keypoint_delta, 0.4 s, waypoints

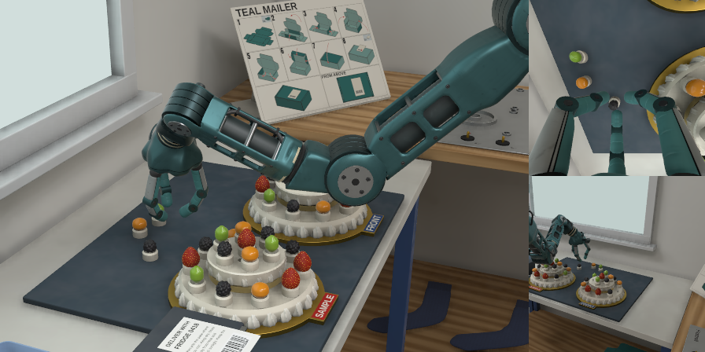R -153 584 1200, -7 98 19, 41 20 -89, 27, tips 0 -22 152, 19 11 152, -19 11 152. Base. Camera 684, 0 40 92, 100 -1 0

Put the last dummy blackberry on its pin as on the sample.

R468521475487495508496501503t500500500i499500500m500500500 B500500500
